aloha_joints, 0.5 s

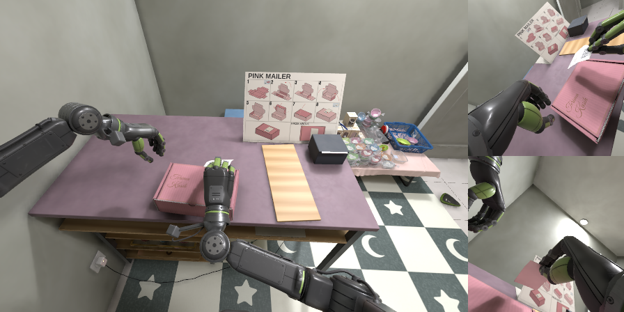R joints 26 4 -72 92 101 70 -91, 480 79 982, 94 4 -35, 35 2 94, 0, tips 15 40 123, 21 50 126, 4 52 124, -13 45 121, -27 49 109. L joints 59 59 -58 93 85 -57 -9, 521 272 977, 0 -9 -100, -81 58 -6, 20, tips 15 -29 124, 21 -64 125, 4 -64 125, -12 -65 122, -27 -67 109. Torso joints 455. Base. Head 3 46. Camera 78 4 1429, 71 3 -71, 5 -100 0
[1.032, 1.038, -1.011, 1.617, 1.489, -0.992, -0.150, 0.21, 0.015, -0.029, 0.124, 0.021, -0.064, 0.125, 0.004, -0.064, 0.125, -0.012, -0.065, 0.122, -0.027, -0.067, 0.109, 0.449, 0.070, -1.254, 1.614, 1.768, 1.217, -1.594, 0.00, 0.015, 0.040, 0.123, 0.021, 0.050, 0.126, 0.004, 0.052, 0.124, -0.013, 0.045, 0.121, -0.027, 0.049, 0.109, 0.455, 0.000, 0.000, 0.000, 0.050, 0.800]

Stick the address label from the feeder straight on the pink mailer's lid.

[1.032, 1.039, -1.011, 1.617, 1.490, -0.991, -0.150, 0.21, 0.015, -0.029, 0.124, 0.021, -0.064, 0.125, 0.004, -0.065, 0.125, -0.012, -0.065, 0.122, -0.027, -0.067, 0.109, 0.484, -0.089, -1.349, 1.451, 1.750, 1.322, -1.576, 0.00, 0.018, 0.051, 0.120, 0.020, 0.043, 0.122, 0.004, 0.047, 0.123, -0.013, 0.045, 0.121, -0.027, 0.049, 0.109, 0.455, 0.000, 0.000, -0.001, 0.051, 0.800]
